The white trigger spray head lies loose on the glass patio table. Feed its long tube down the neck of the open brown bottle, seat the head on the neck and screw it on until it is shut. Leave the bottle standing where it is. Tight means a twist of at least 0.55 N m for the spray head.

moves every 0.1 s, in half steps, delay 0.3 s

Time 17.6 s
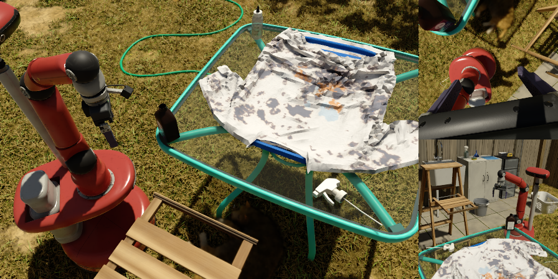C550 R412673404500600500528500404110e348658444

hold
R500500500500528500500
R500500500500574500500
R501500498500606500500
R499500497500616500500
R498500499500616500500
R500498500500616500500
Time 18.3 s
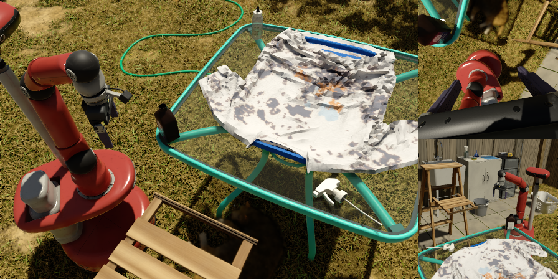C550 R412673404500600500495500400110e348658445

R511500498501592496500
R528504494503552493496
R547508490505528487500
R568510485507526481497
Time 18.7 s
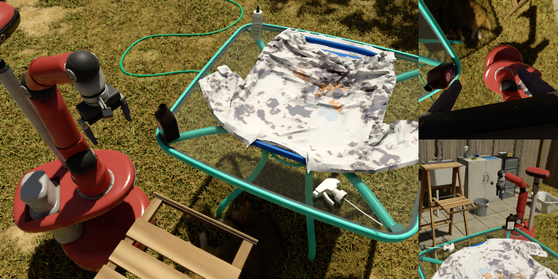C550 R412673404500600500424500435110e349658445

R578510485508530478500
R581512484510532478497
R580514485510534478500
R580514485510534478497
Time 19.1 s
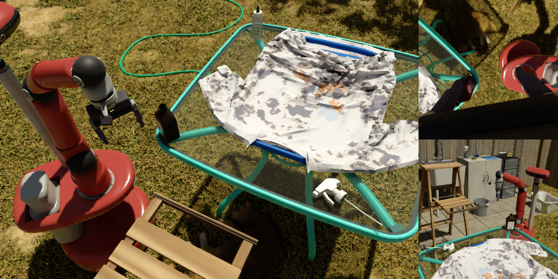C550 R423675402510599503411511456103e352658442

R578514485512534479500
R577514484513532482500
R577516484513532482500
R576516486513534482495
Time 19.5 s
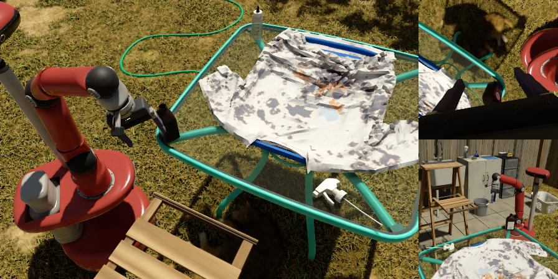C550 R438678400524597505406525476097e356658435

R576516486515534482500
R575516483515534484497
R575518483515534484500e524508466
R574518485516534485497
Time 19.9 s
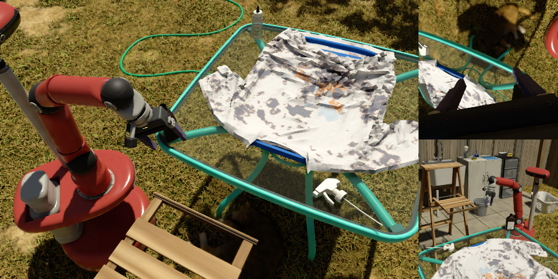C550 R456681396539592507408539506092e360659430

R573520483516534485500
R577520484516532485500
R575522483516532485500
R575522483518534486495
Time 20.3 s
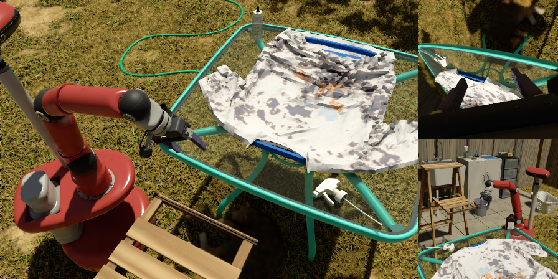C550 R472685393550586507417546532086e366661423

R575522483518534486500
R575522483519532484497
R575526483519532484500
R575526483518532486497
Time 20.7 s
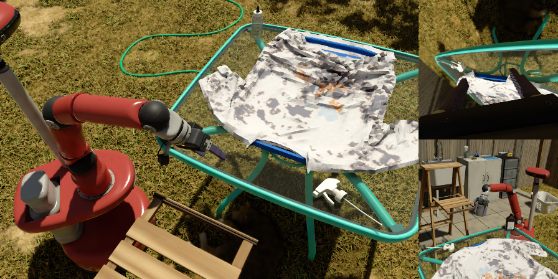C550 R488690390560580504432548556081e373664417

R577528482518532486500
R577528482519532484497
R577528482522532483500
R579530483522530483496
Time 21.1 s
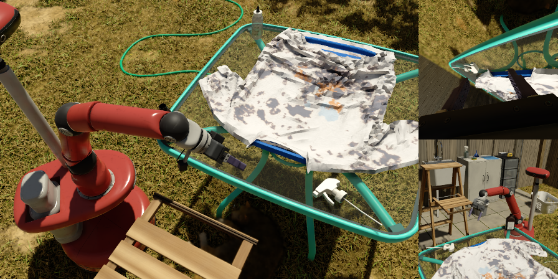C550 R505696386568573500452544576075e382668413

R580532481520530482500
R582534482520530482497e560542488
R582534482522528483500e564548490
R582536480522528481497e567554493
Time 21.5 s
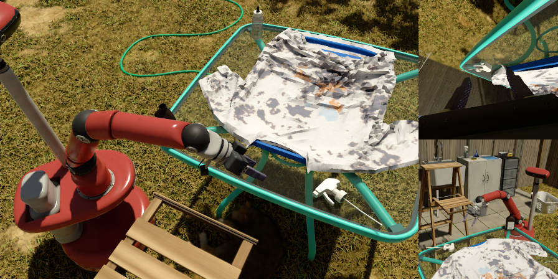C550 R521703382575566495476535590068e393673411

R584538482522526481500e570558501
R584540481523526479500e572568502
R575536483520522480500
R558530488515516484500
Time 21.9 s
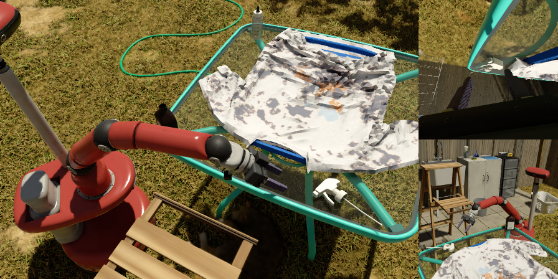C550 R539711378581557488499522598062e406683409

R534514494509510488500
hold
hold
hold
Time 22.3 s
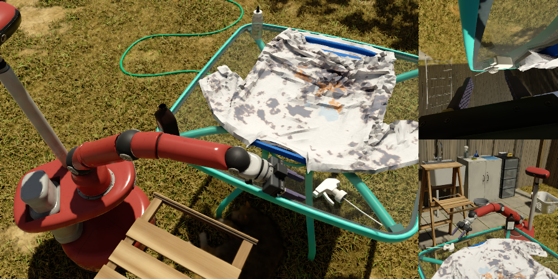C550 R553718375585550484513509599062e419696409

hold
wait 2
R497496501
hold
hold
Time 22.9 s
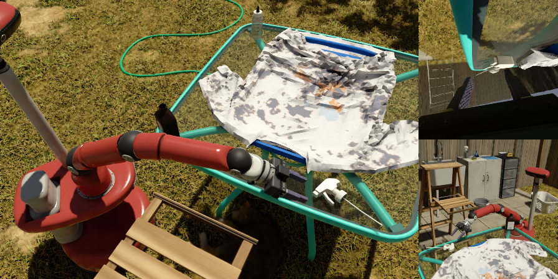C550 R554719374586548483516507599062e420698410

R499498502500500500497
R506506507499500497500
R517516513500500496496
R531528520498498493500e527532514
R539534521499498491500e534542517
R539532517499498491500e536550513
R531522508498500495497e532552506
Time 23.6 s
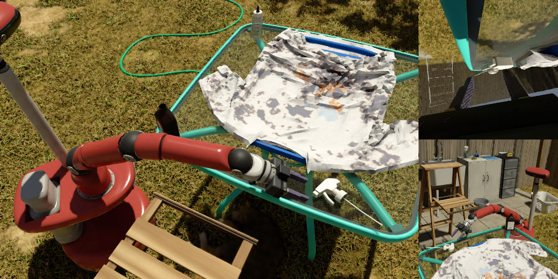C550 R556720376587547483516507599057e422699410

R523512502499500497500e528552500
R515506501
R504502500
R500500500
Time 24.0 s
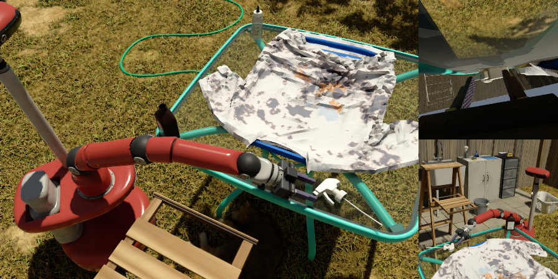C550 R564727378589542483515507599054e428708413

hold
R497498501500500500460
R497498501500500500460
R497498501500500500460
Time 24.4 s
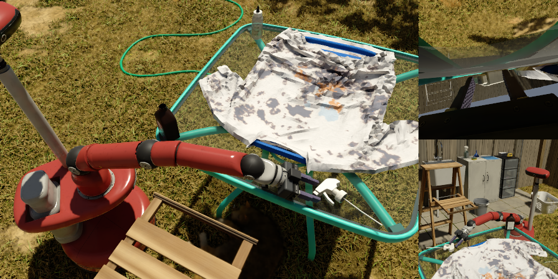C550 R567728378589542483515507599054e431713412

R497498501500500500464
hold
hold
hold
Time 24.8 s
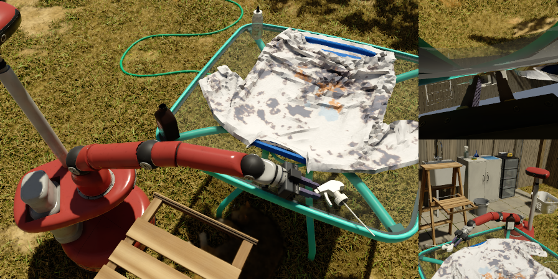C550 R567729378589542484515507599023e431714412

hold
hold
hold
R495496502
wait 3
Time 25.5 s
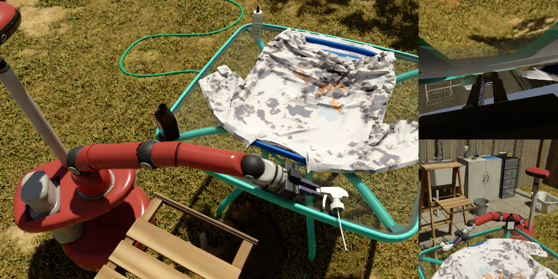C550 R567729378589542484515507599016e431714412

R490476505
R481456510498498499500
R476448512488492504500
R476460512479486511500
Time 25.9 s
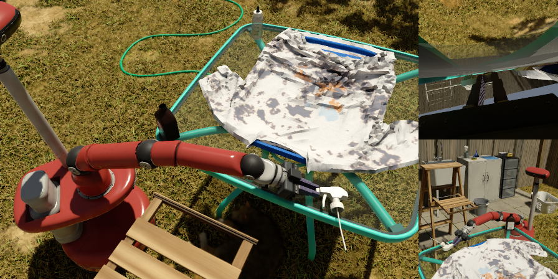C550 R566728378589542484515507599016e430713412

R478470513473482515500
R476470512469480514500
R476470512469478514500
R475470514471478515500
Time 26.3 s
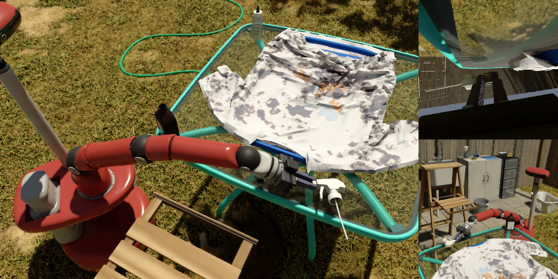C550 R562720381588545485508517598016e428707413

R475472514471480515500
R473472515469480514500
R471470519469478514500
R470472518469478514500
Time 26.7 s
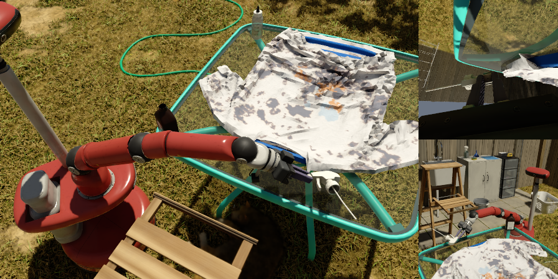C550 R558714383585551488490538592016e426705413

R470472518470480512500
R470470518470480512500
R467468520469478514500
R466470521469478514500
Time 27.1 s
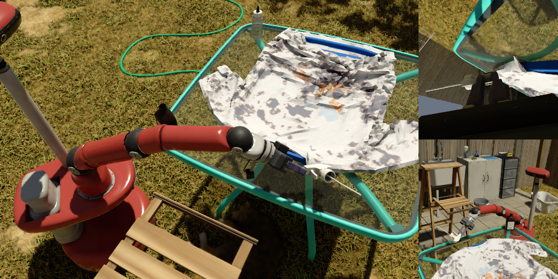C550 R553709386582556489474553580016e424701415

R466470521470478512500
R466472521472480511500
R476482512482488508500
hold
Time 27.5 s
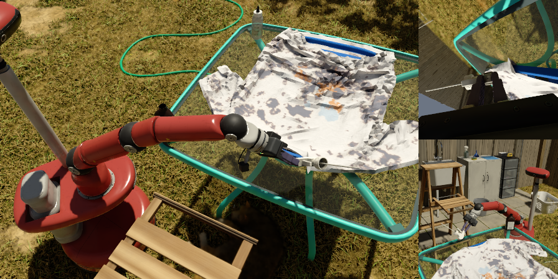C550 R547703390578561488458566562016e421695417

hold
R500498500
hold
hold
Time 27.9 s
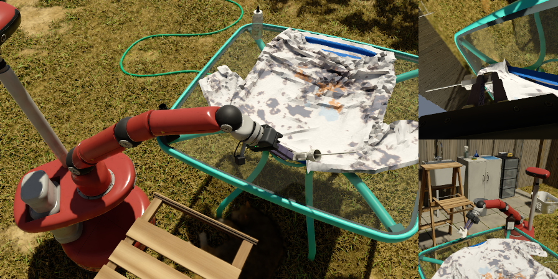C550 R543700393576564487448571548016e418691419

R483486511488490504500
R470474518476482508500
R459464523470478512500
R461468524470480512500
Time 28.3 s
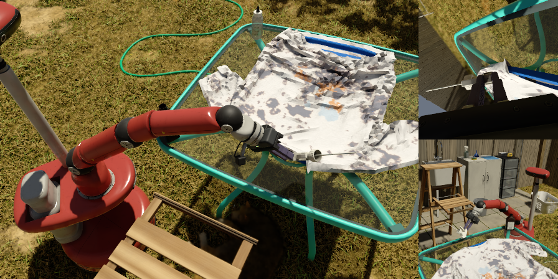C550 R543700393575564487448571548016e418692419

R460470526470478512500
R460470526470478512500
R458468525470478512500
R458470525470480512500
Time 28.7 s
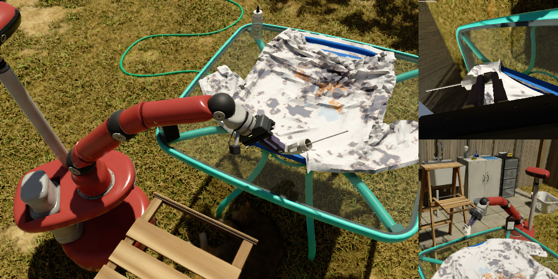C550 R536694397572567484437574523016e413686421

R456468526468480511500
R458468527468478511500
R456468526470478512500
R456468526469480514500
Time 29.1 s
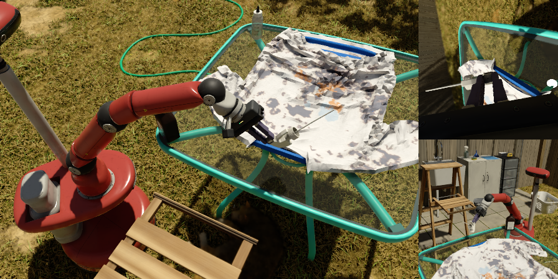C550 R527688402569569480429570497016e407679425

R455468528469480514500
R455470528470480512500
R456470526470480512500
R455468528468480511500
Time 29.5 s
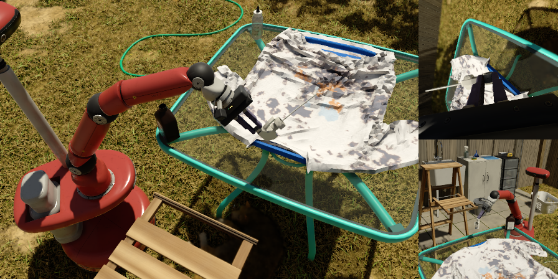C550 R519681408566570474425560470016e399673429

R455468528468480511500
R453468529470480512500
R453470527469482514500
R453470529467482513500
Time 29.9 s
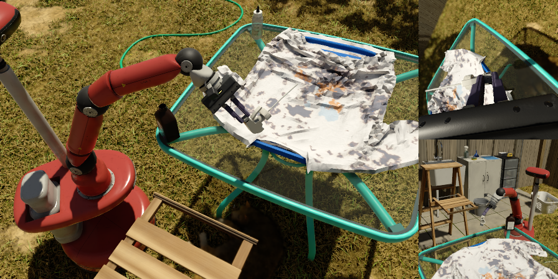C550 R510675413565569468427544447016e392669433

R453470529468482511500
R453468529470482512500
R453470527469482514500
R453470529467482513500
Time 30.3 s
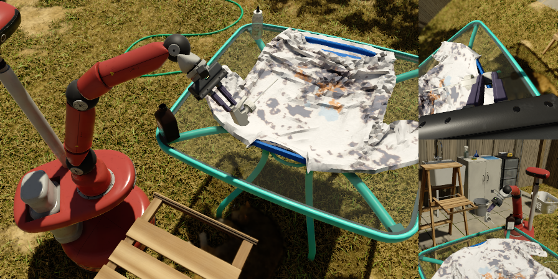C550 R500669420563567461432523430016e384665437

R453470529467482513500
R453470529467484513500
R453472529467484513500
R453472529467484513500
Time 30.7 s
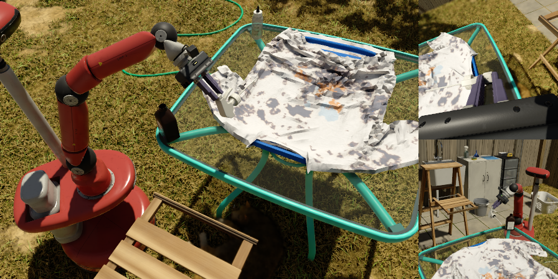C550 R491663426563563454441500419016e376662440

R453472529467484513500
R453474529467486513500
R451472528465486513500
R453472529465486513500
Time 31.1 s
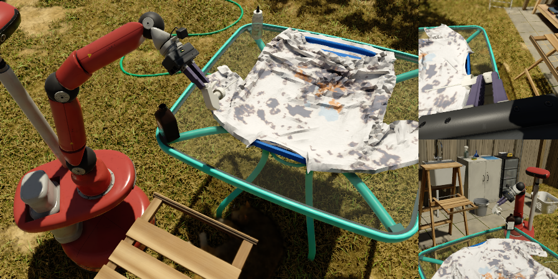C550 R481657432563557447453475416016e368660441

R453474527465488513500
R455476528465488513500
R453476527465488513500
R453476527465490513500
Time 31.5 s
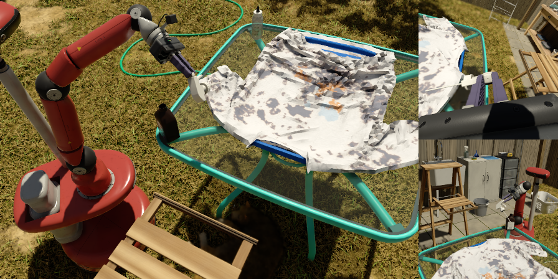C550 R471652439564549441465450421016e361659442

R456476526465492513500
R458478527465492514500
R456478526465492514500
R457480524465494513500
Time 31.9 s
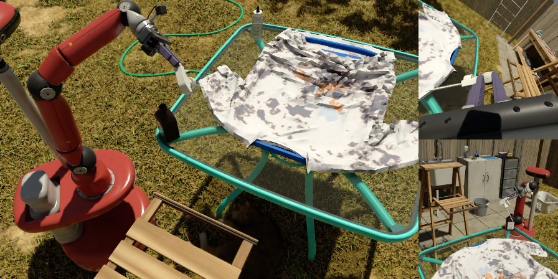C550 R462647445565539435476429434016e355658442

R458484525463494512500
R459484523463496514500
R459484523463496514500
R462488522463498512500
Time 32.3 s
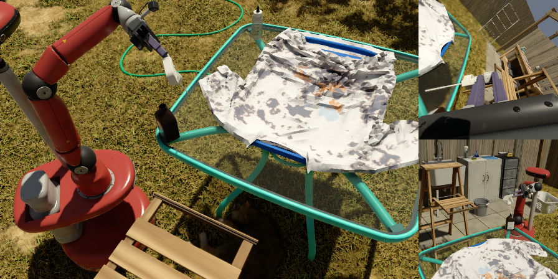C550 R453643451565527429487412454016e351658442

R464490521463500512500
R467492520465502513500
R468496518475500510500
R470500517485500505500
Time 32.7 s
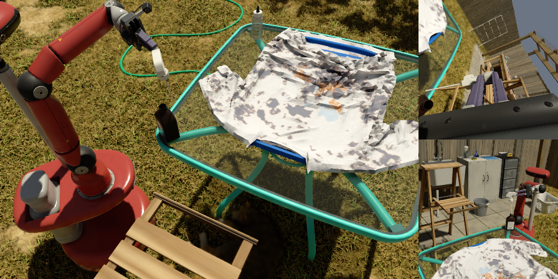C550 R445641456565513425496402479016e347658442

R479502509493500502500
hold
hold
hold
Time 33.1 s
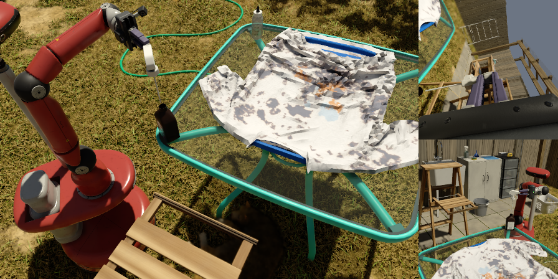C550 R439640460565505424502400495016e345658442

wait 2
R502500494
hold
R502500494
hold
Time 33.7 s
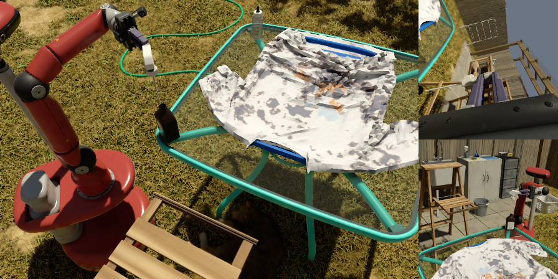C550 R439640460564505424502400496016e344658442

hold
R498502499
R500510500
R501524503499500502500
R502546501
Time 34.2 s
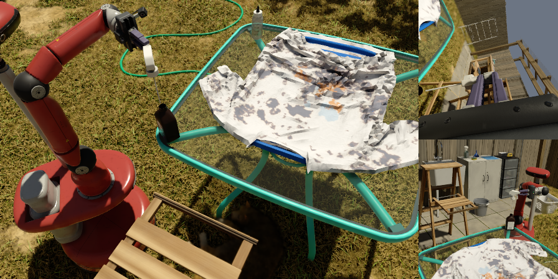C550 R439640460564505424502400496016e344658442

R501566498
R500576496
R498580495
R500580496
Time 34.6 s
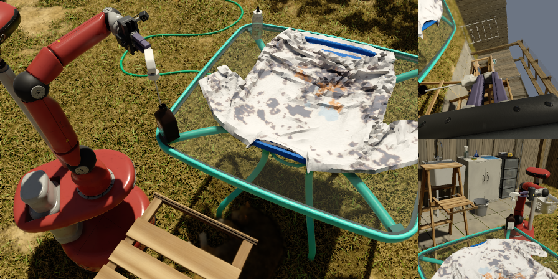C550 R439646461564505424503400496016e344658441

R500578496
R499564497
R499546497
R501524498
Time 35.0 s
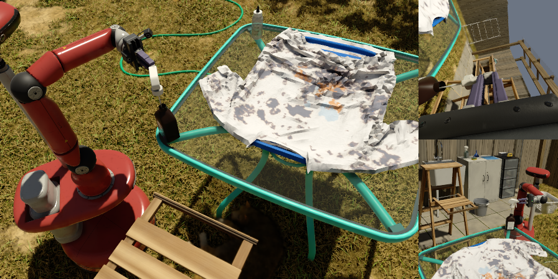C550 R439662460564504424502400496016e342658441

hold
R499500497
hold
hold
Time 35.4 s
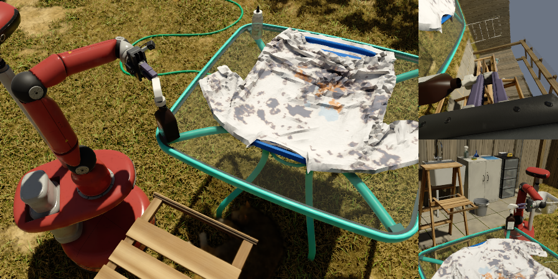C550 R439672460564505424503400496016e343658441

R501504498
R502510501
R502516501
R502520501
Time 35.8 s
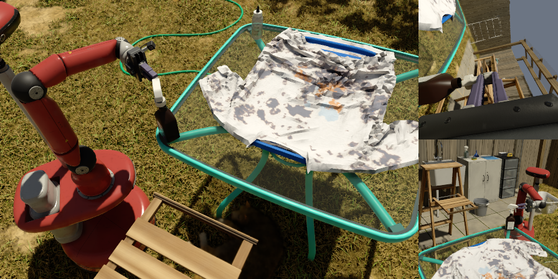C550 R439673460564505424503400496016e343658441

R501522498
R502522501498502499500
R502518501
R503522499
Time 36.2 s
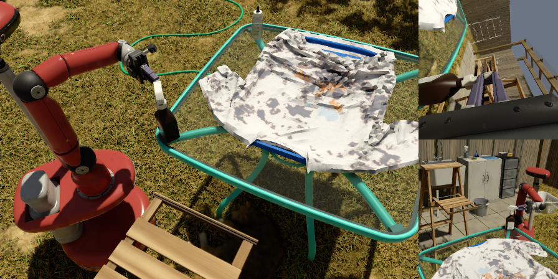C550 R440676460564505424503400496016e344658441

hold
R506520496509500505500
hold
hold
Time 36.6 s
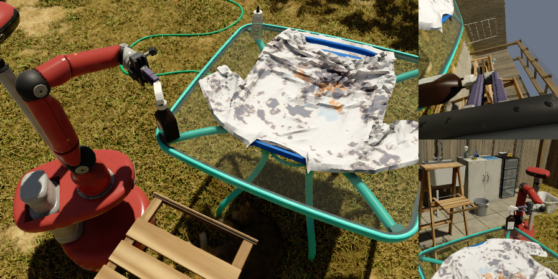C550 R439678461564500423500400500016e346658442

R507510494
R507502494
R507494494
R504490495
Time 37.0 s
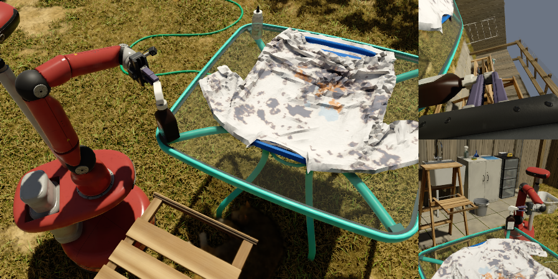C550 R439678461564499423499400500016e346658442

R501488498
hold
hold
R499500497
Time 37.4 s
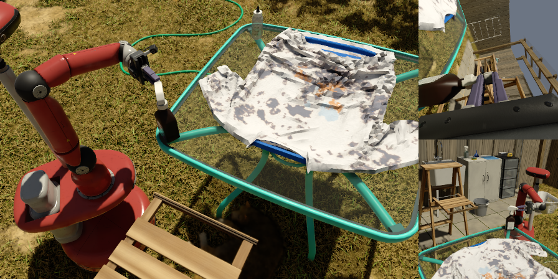C550 R440676460564504423502400496016e345658442

hold
R498498499502500501500
R498498499503498503500
R498502499
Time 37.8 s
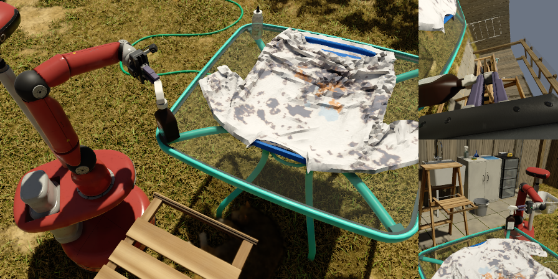C550 R440676461564504423502400496016e345658442

R499508497
R499512497
R499514497
R499514497
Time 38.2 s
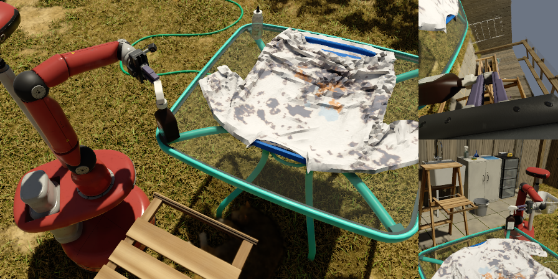C550 R440676461565506424504400495016e344658442

R501514498
hold
hold
hold
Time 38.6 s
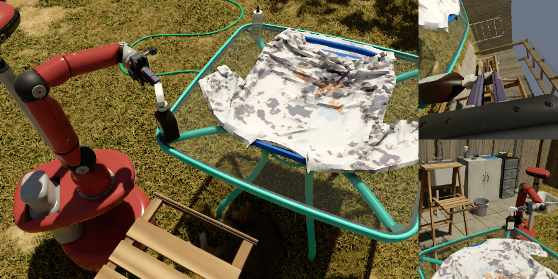C550 R440679461565506424503400495016e345658442

hold
hold
hold
hold
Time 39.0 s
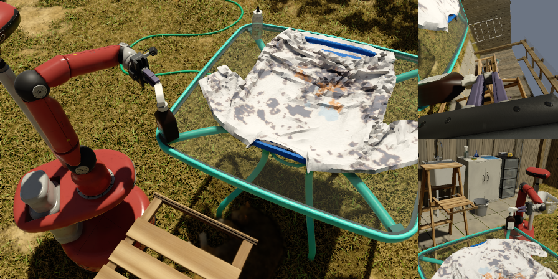C550 R440679461565505424503400496016e345658442

hold
hold
hold
hold
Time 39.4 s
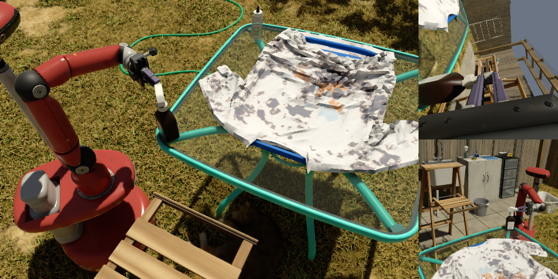C550 R440679461565505424503400496016e345658442

hold
hold
hold
hold
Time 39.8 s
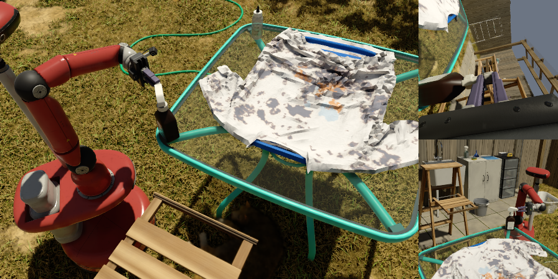C550 R440679461565505424503400496016e345658442

hold
hold
hold
hold
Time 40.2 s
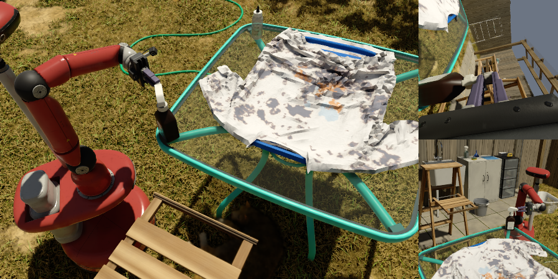C550 R440679461565505424503400496016e345658442

hold
hold
hold
hold
